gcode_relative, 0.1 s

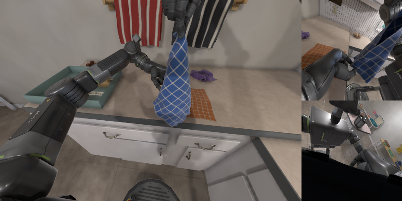R 367 -19 382, 0 0 -100, -77 64 0, 0, tips 8 48 120, 17 51 123, 7 45 63, -10 43 56, -22 42 51. L 426 5 176, -80 -27 -53, -32 95 0, 1, tips 16 -35 122, 16 -59 124, 6 -44 73, -10 -40 65, -21 -39 59. Base. Head 8 42. Camera 94 12 428, 71 10 -70, 14 -99 0

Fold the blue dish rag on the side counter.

T2 G91 G1 X0.0 Y0.0 Z0.0 A0.0 B0.0 C0.0 S9.1
T2 M100 (thumb) -0.9 6.4 1.7
T2 M100 (index) -0.8 -6.1 1.6
T2 M100 (middle) 0.3 -0.1 1.9
T2 M100 (ring) 0.0 0.1 1.1
T2 M100 (little) 0.0 0.0 1.1
